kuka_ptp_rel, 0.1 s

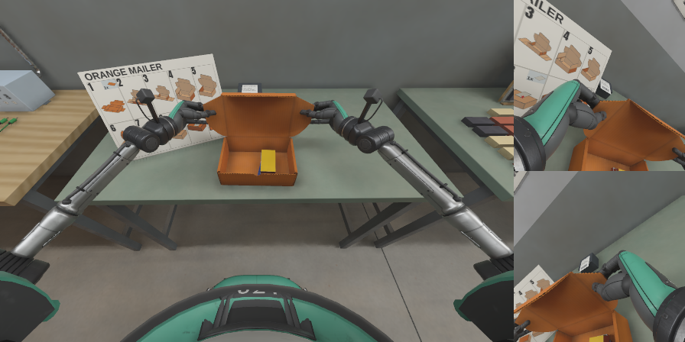R joints 25 47 -27 104 49 -19 83, 601 -155 1019, 39 89 -25, 91 -40 0, 0, tips 16 39 124, 20 51 125, 6 50 125, -13 48 122, -28 49 109. L joints 25 45 -26 103 49 -22 80, 602 147 1016, 38 -88 -27, -92 -39 -2, 0, tips 15 -39 124, 20 -52 126, 6 -50 125, -12 -48 121, -27 -48 109. Torso joints 290. Base. Head 0 48. Camera 112 0 1337, 61 0 -79, 0 -100 0

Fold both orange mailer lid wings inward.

R: PTP_REL {A1 -3.49, A2 -5.98, A3 4.10, A4 2.59, A5 -9.77, A6 -4.10, A7 3.42}
R: SET_middle({middle_x -0.2, middle_y -1.0, middle_z -0.6})
L: PTP_REL {A1 -3.13, A2 -5.40, A3 3.45, A4 2.50, A5 -9.41, A6 -3.63, A7 3.53}
